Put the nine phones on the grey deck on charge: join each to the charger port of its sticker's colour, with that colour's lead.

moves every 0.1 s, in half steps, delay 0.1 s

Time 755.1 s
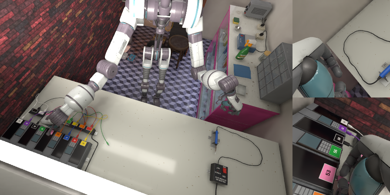C560 R345762335493599491408497539000t523544634i527570636m509555579e438705427 L649727356500600500416500554003t524459633i527425635m509445593e627745459

hold
hold
hold
R499500498
R500500500
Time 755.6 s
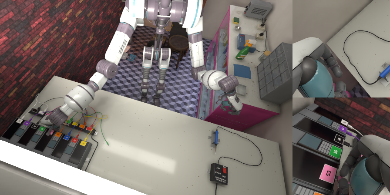C560 R345762335492599491408497539000t523544634i527570636m509555579e437705427 L649727356500600500416500554003t524459633i527425635m509445593e627745459

hold
hold
R498500499
R497500497
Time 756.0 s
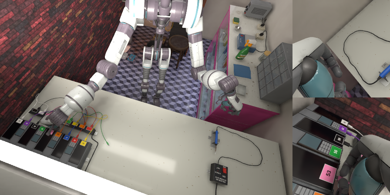C560 R345762335492599491408497539000t523544634i527570636m509555579e438705427 L649727356500600500416500554003t524459633i527425635m509445593e627745459

R498500494
R498500492
hold
hold
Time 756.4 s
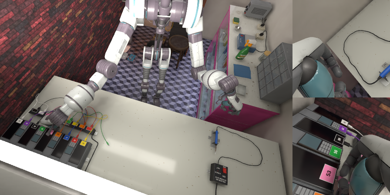C560 R345762335492599491408497539000t522544634i527570636m509555579e437704426 L650727356500600500416500554003t524459633i527425635m509445593e627745459

hold
hold
R500500500t506519490i504482489
R502498506t506517491i504483490
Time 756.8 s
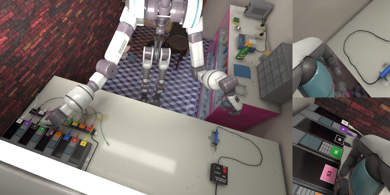C560 R345762335492599491408497539000t522544634i527570636m509555579e437704426 L649727356500600500416500554003t524459633i527425635m509445593e627745459

R506488519t506516492i503484491
R511476536t505515492i503486492
R519470555500494500500t504515492
R525472568500486500500t502513493
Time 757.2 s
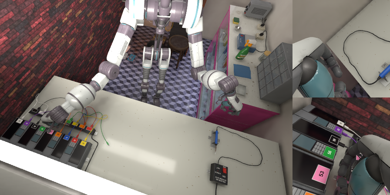C560 R346759340492599491408497539000t525544634i530570637m509555579e440711429 L649727356500600500416500554003t524459633i527425635m509445593e627745459

R528484577501478502500
R531494580502472501500i501487492
R530498583502468499500
R530498583500464500500
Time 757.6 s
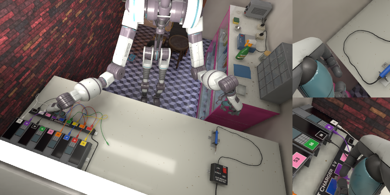C560 R352755356493599489403496522000t525543634i527570636m509555579e448731444 L649728356500600500416500554003t524459633i527425635m509445593e627745459

R531500582500460500500
R533504582500456500500i502488493e510564601
R534510577500456500500e485558622
R539518574500456500500e475552631
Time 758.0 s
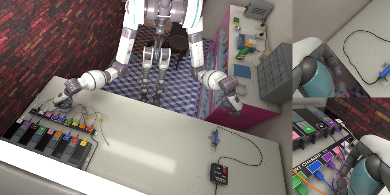C560 R359755374496599487400495492000t526543634i527570636m509555579e453747464 L650727356500600500416500554003t524459633i527425635m509445593e627745459

R543524571500456500500e490544624
R546526568500456500500
R548526567499458498500
R546530569499460498500
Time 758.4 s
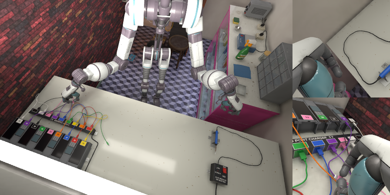C560 R368760389499599486408493462000t526543634i527570636m509555579e451756491 L649727356500600500416500554003t524459633i527425635m509445593e627745459

R543534566499466498500
R540540561499470498500
R528550544499478498500
R516554526499484498500
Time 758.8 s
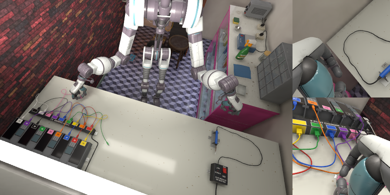C560 R377768403502599486420493441000t526543634i527570636m509555579e453760513 L649727356500600500416500554003t524459633i527425635m509445593e627745459

R507548510
R502534501499498498500e490498528
R500518500e484496522
hold
